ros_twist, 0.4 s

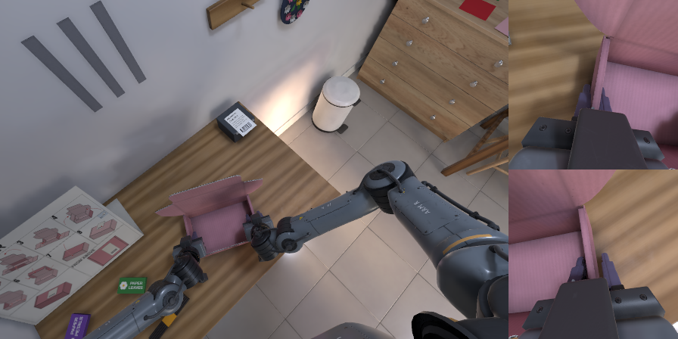R 360 -80 29, 56 -4 -83, -7 -100 0, 31. L 377 154 28, 55 -3 -83, -6 -100 0, 14. Base. Camera 212 -21 927, 34 -14 -93, -38 -93 0

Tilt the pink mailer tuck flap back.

right_twist: {linear: {x: -0.012, y: 0.000, z: 0.013}, angular: {x: -0.01, y: -0.03, z: 0.01}}
right_gripper: {position: 0.034}
left_twist: {linear: {x: 0.000, y: 0.000, z: 0.000}, angular: {x: 0.00, y: 0.00, z: 0.00}}
left_gripper: {position: 0.004}
cmd_vel: {linear: {x: 0.000, y: 0.000}, angular: {z: 0.000}}
